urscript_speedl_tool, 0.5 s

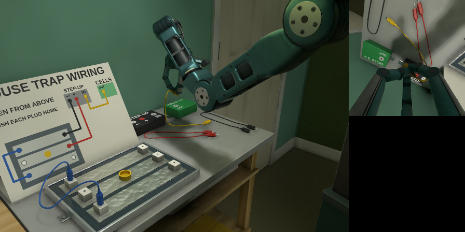R 8 354 1052, -7 99 14, -73 5 -68, 0, tips 0 0 145, 10 6 151, -10 6 151. Camera 510, 0 40 92, 100 0 0

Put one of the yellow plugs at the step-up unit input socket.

speedl(in_tool([-0.087, 0.035, 0.086, -0.96, -0.13, 0.56]), a=5)
rq_move(227)
set_thumb([0.000, 0.000, 0.000])
set_index([0.000, 0.000, 0.000])
set_middle([0.000, 0.000, 0.000])
